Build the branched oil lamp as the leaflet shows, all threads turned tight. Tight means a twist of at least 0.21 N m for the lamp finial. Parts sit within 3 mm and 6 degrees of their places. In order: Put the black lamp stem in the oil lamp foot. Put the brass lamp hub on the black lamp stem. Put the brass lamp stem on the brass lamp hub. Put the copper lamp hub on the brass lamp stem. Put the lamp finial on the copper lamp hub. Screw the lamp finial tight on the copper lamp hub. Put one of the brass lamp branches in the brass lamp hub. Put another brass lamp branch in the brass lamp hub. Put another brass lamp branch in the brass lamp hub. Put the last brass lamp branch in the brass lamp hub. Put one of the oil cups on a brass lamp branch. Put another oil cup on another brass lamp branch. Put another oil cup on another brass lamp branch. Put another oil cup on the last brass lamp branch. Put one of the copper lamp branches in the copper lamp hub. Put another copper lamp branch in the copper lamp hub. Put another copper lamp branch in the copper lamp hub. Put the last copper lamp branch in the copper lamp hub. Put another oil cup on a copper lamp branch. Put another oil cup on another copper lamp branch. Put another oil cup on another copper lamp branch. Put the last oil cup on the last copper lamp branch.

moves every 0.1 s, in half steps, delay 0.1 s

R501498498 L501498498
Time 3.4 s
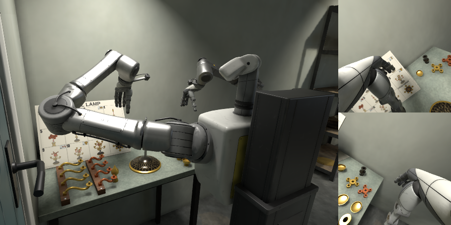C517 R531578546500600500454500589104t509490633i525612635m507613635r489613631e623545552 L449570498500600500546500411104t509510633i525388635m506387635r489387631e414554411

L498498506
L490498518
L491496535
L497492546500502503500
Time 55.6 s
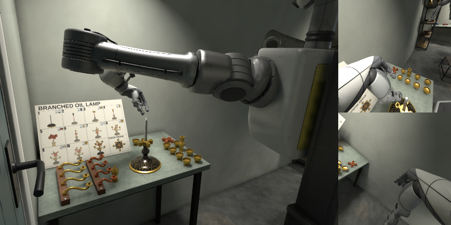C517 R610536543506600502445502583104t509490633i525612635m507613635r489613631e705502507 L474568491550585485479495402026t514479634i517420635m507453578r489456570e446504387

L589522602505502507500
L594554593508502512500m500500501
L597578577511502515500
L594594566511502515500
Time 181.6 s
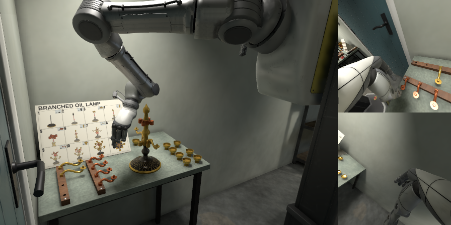C517 R610500543506600502445502583104t509490633i525612635m507613635r489613631e706465507 L450592445482598504510497599014t515471634i516428636m507453580r489457571e447482409

R501516498e495520503 Le500508500
R501522498e495528503 Le497510497
R503526500e496532502 Le500512494
R503528497e499534502 Le498514493
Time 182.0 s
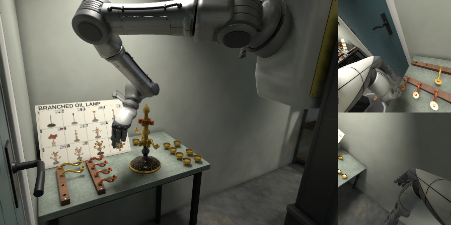C517 R609504543506600502445502583104t509490633i525612635m507613635r489613631e706470507 L450592445482598505510497599014t515471634i516428636m507453580r489457571e447483407

R503534497e497538503 Le499516492
R503536497e497540503 Le499516492
R501542498e497542503 Le499518492
R501544498e499542502 Le499518492
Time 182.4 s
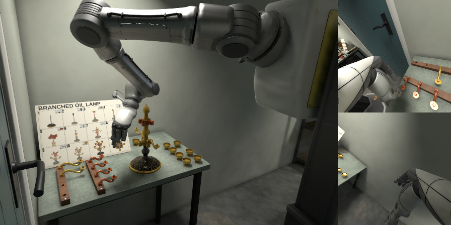C517 R610510543506600502445502583104t509490633i525612635m507613635r489613631e706475507 L450592445482598505510497599014t515471634i516428636m507453580r489457571e447485405

R501544498e499544502 Le499518492
R504542498e499546502 Le501520490
R503542497e499546502 Le501522490
R503542497e497546503 Le501524490
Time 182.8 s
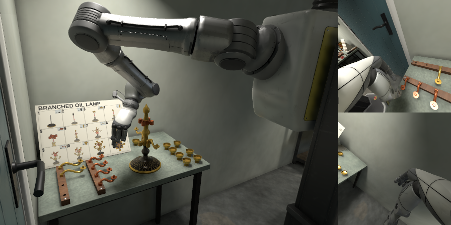C517 R610520543506600502444502583104t509490633i525612635m507613635r489613631e706484507 L450592445482598505510497599014t515471634i516428636m507453580r489457571e447489402

R501536498e497542503 Le501522493
R501534498e497538503 Le501520493
R501532498e497536500 Le502520494
R503532497e496538502 Le502524491
